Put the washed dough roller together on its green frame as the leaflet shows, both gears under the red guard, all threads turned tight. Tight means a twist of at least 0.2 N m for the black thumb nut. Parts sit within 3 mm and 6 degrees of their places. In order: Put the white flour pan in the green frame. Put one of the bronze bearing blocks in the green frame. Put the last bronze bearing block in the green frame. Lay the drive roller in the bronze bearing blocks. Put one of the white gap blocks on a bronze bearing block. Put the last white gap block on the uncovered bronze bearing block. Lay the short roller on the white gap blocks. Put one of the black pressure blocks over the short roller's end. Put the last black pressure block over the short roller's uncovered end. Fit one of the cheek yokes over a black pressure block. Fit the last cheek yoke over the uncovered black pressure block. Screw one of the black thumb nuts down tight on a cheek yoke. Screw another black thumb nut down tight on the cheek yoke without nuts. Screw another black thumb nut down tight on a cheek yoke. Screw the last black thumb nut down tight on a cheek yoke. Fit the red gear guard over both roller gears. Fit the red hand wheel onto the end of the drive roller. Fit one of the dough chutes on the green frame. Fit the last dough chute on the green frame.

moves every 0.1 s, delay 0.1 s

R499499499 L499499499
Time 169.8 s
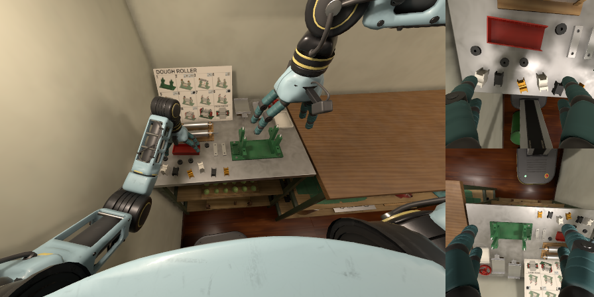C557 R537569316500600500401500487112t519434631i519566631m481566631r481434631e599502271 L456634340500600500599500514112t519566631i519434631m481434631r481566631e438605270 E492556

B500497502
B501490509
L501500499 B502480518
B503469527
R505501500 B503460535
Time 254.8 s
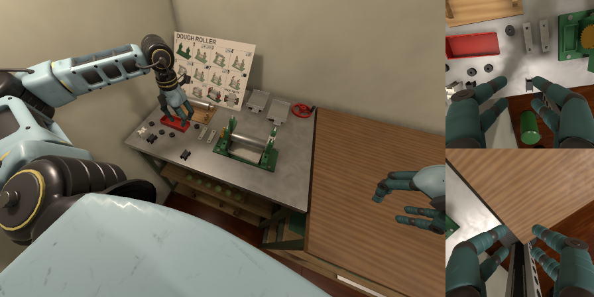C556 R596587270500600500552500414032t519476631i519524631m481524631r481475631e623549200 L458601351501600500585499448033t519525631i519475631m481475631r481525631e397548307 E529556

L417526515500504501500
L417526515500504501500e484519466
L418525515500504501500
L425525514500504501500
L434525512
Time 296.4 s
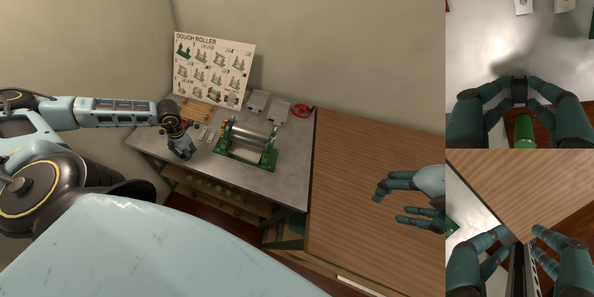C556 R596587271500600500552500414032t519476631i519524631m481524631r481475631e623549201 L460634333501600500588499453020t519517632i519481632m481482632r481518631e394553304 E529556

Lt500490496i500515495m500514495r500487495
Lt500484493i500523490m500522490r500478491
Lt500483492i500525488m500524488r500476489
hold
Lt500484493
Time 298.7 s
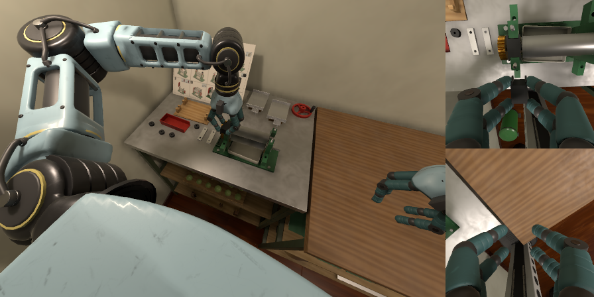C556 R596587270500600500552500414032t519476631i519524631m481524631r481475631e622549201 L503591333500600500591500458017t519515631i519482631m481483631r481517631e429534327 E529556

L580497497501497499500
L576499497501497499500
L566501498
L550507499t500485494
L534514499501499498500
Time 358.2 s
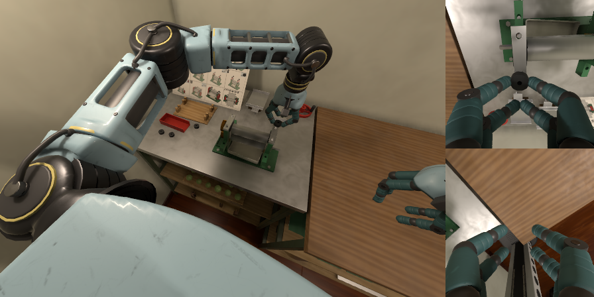C556 R596586270500600500552500414032t519476631i519524631m481524631r481475631e622549201 L549592343505599512409500541019t518517631i519482631m481494627r481507627e470537329 E529556

Li500517493r500495498
Lr500496498
Lt500491497i500515495m500502499r500498499
Lt500492498i500513496m500501500r500499500
Lt500493498i500511497m500499501r500501501
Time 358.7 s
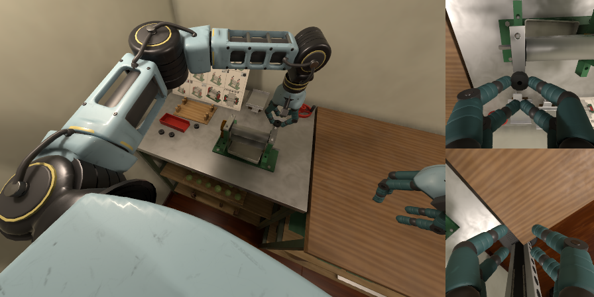C556 R596586270500600500552500414032t519476631i519524631m481524631r481475631e622549201 L549592343505599512409500541019t518517631i519482631m481494627r481507627e469537329 E529556

Lt500494498i500510497m500498501r500502501
Lt501496498i500508497m500496501r500503501
L499501500499500500500t501497499i500506498m500495501r500504501
L499502500r500504501
L499504499t500494499i500510497m500501500r500499500
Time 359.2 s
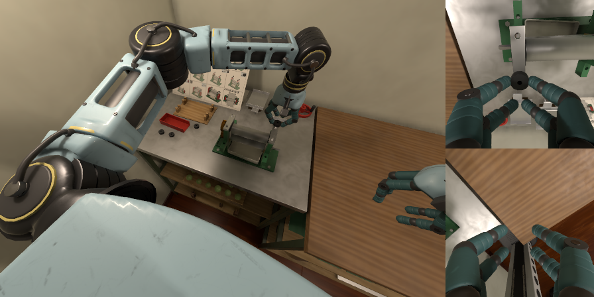C556 R596586270500600500552500414032t519476631i519524631m481524631r481475631e622549201 L549593343505599511409500541021t519518631i519481631m481490629r481511629e469537329 E529556

L498504499t500490496i500515494m500508497r500493497
L498505499t500488495i500519492m500512495r500489495
L498505499t500489496i500517494m500507497r500493497
L498506499t500491497i500515494m500503498r500497498
L499506500m500502499r500497499
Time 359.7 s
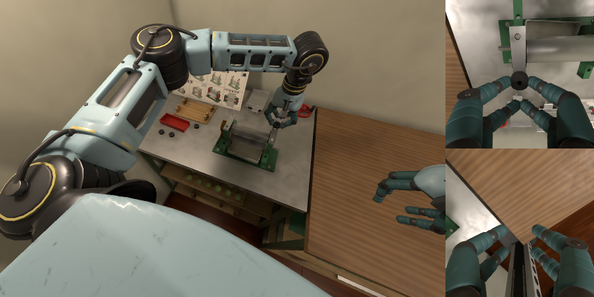C556 R596586270500600500552500414032t519476631i519524631m481524631r481475631e622549201 L549595343505599511409500541019t519517631i519482631m481494627r481507627e469538329 E529556

L499505500r500498499
Lm500503499r500497499
L498499499t500490497i501516494m500504498r500496498
hold
Li501516494
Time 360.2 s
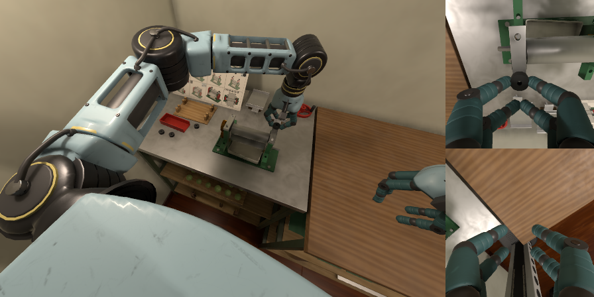C556 R596586270500600500552500414032t519476631i519524631m481524631r481475631e622549201 L549596343505599511409500541019t519517631i519482631m481494627r481507627e470539329 E529556

Li501516494
Li501516494
hold
Lt500489496i501518493m500505498r500495498
L499500499500505500500t500487495i501521491m500509496r500491496
L500500499501511500500t500486495i501522491
L501500498501521500500i501522491
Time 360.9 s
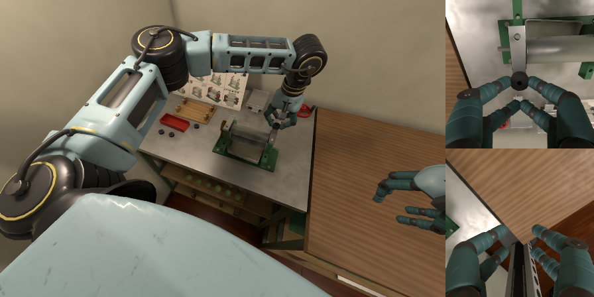C556 R596586270500600500552500414032t519476631i519524631m481524631r481475631e622549201 L549596343505599511409500542019t519517631i519482631m481495627r481507627e469539329 E529556

L502499497501532500500t500487495i501521491
L503500495500548500500
L504500493500563500500i501520492m500507497r500493497
L503500491500573500500
L502500489500578500500
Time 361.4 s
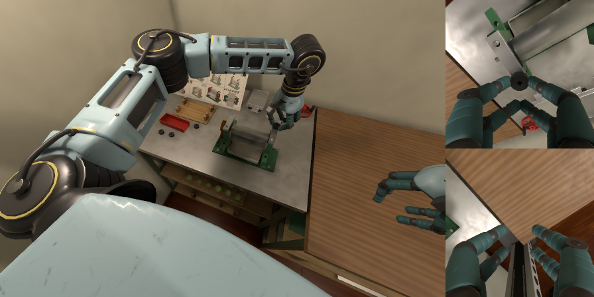C556 R596586270500600500552500414032t519476631i519524631m481524631r481475631e622549201 L550596341510599507448500585019t519517631i519482631m481495627r481507627e468540330 E529556

L499499488500579499500t500488496i501520492
L497500488500580499500
L494500489500580499500t500489496i501519493m500506497r500494497
L492500490500580500500
L491500492500580500500i501518493
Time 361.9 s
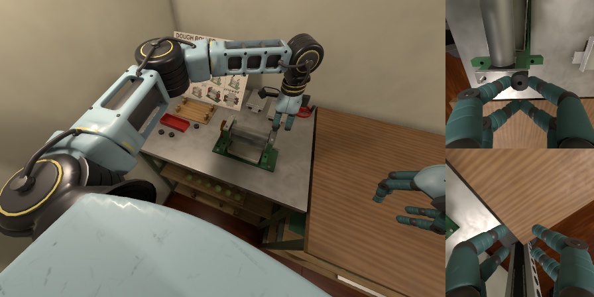C556 R596586270500600500552500414032t519476631i519524631m481524631r481475631e622549201 L551596336511599494551500586019t519517631i519482631m481495627r481507627e468544330 E529556

L489500493500580500500i501518493m500505497
L488500496500581499500i501518493
L487500498500581499500i501518493
L487500501500580500500t500488496i501519493m500506497
L488500503500580500500i501519492m500507497r500493497
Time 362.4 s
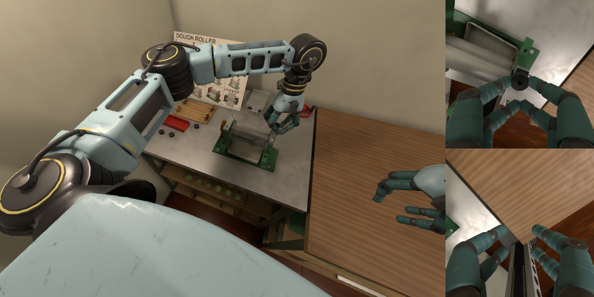C556 R596586270500600500552500414032t519476631i519524631m481524631r481475631e622549201 L547596334500599488600499493019t519517631i519482631m481495627r481507627e471546330 E529556

L489500505500580500500i501519492
L490500507500580500500
L492500509500580500500
L494500510500580500500i501518493m500506497r500494497
L497500510500581500500
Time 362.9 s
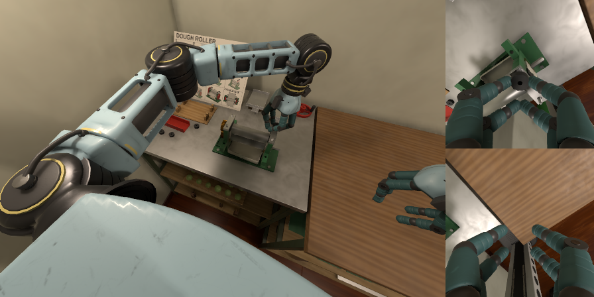C556 R596586270500600500552500414032t519476631i519524631m481524631r481475631e622549201 L543596337489599495540500408019t519518631i519483631m481495627r481507627e473546329 E529556

L499500510500581500500i501518493
L501500510500581500500t500489496i501517493m500505497r500495497
L503500509501580500500i501517493
L506499508501580500500i501517493
L507499506501579500500t500488496i501519492m500507497r500493497
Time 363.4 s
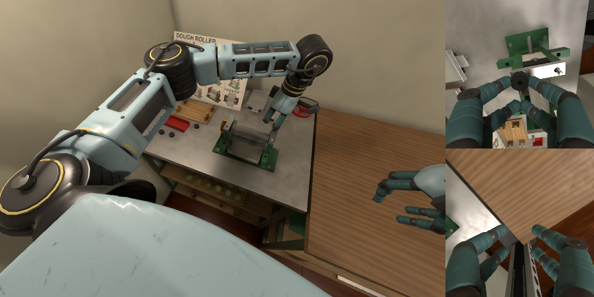C556 R596586270500600500552500414032t519476631i519524631m481524631r481475631e622549201 L544596341491599507436500423019t519517631i519482631m481495627r481507627e472545329 E529556

L506499504500561501500t500487495i501522491m500509496r500491496
L503500502500539500500t500486495i501522491
Li501522491
Lt500487495i501521491m500508496
L499499500500502500500i501521491r500492496
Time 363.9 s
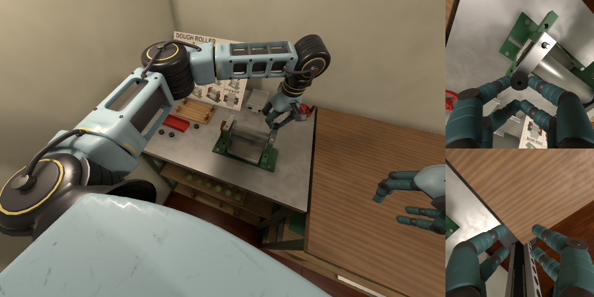C556 R596586270500600500552500414032t519476631i519524631m481524631r481475631e622549201 L546596343497599512403500478019t519517631i519482631m481495627r481507627e471545329 E529556

Lt500488496i502520492m500507497r500493497
Li502520492
L498500499i502520492
Li502519492m500506497
Lt500489496i502518493r500494497
Lt500491497i501516494m500505498r500495498
Lt500496499i501507498m500502499r500498499
L498500499500499500500t500501500i500499500m500499500r500501500
L498500499500497500500t500503500i500497500m500497500r500503500
